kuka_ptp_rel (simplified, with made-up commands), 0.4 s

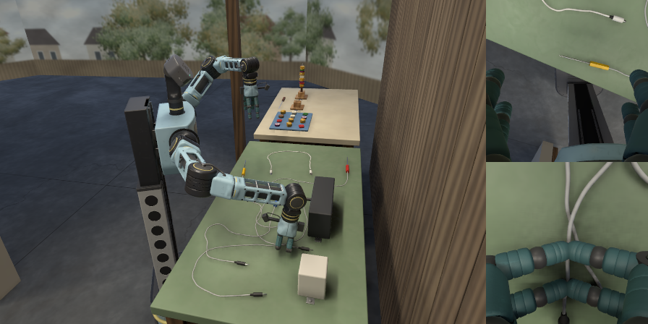R joints -38 98 22 84 -79 84 107, 377 -538 0, -16 6 -99, 35 94 0, 0, tips 19 -4 110, 19 6 110, -19 5 107, -19 -6 108. L joints 136 37 -104 102 -51 97 -27, 394 119 276, 0 0 -100, 0 -100 0, 112, tips 19 66 131, 19 -66 131, -19 -66 131, -19 66 131. Torso joints 637. Base. Camera 130 -1472 853, 12 88 -47, 99 -16 -5

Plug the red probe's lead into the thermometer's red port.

R: PTP_REL {A1 2.32, A2 -3.26, A3 -0.12, A4 0.96, A5 -3.04, A6 2.31, A7 -0.59}
R: SET_thumb({thumb_x 0.0, thumb_y -0.1, thumb_z 1.1})
R: SET_index({index_x 0.0, index_y 1.1, index_z 2.1})
R: SET_middle({middle_x 0.0, middle_y 1.3, middle_z 1.6})
R: SET_ring({ring_x 0.0, ring_y -1.9, ring_z 1.6})
